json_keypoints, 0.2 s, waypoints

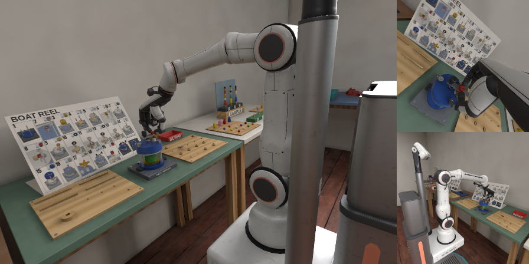R 607 13 149, 4 0 -100, 99 10 4, 9, tips 25 44 155, 25 87 156, 9 62 105, -14 57 94, -31 56 85. Base. Camera -161 534 426, 66 -69 -30, -74 -67 -8
{"arm": {"points": [602.1, 13.7, 269.3, 592.1, 11.9, 148.8, 621.0, 14.7, 149.9], "thumb": [24.7, 43.7, 154.9], "index": [25.0, 86.6, 156.3], "middle": [9.2, 61.5, 104.9], "ring": [-14.0, 57.3, 94.0], "little": [-30.6, 55.6, 84.5]}, "base": [0.0, 0.0, 0.000]}

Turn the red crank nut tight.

{"arm": {"points": [601.5, 11.1, 269.4, 593.1, 7.0, 148.8, 621.3, 18.4, 150.3], "thumb": [24.6, 43.8, 154.9], "index": [25.0, 88.7, 156.4], "middle": [9.2, 61.6, 105.1], "ring": [-14.0, 57.5, 93.4], "little": [-30.0, 55.6, 84.3]}, "base": [0.1, 0.4, 0.001]}
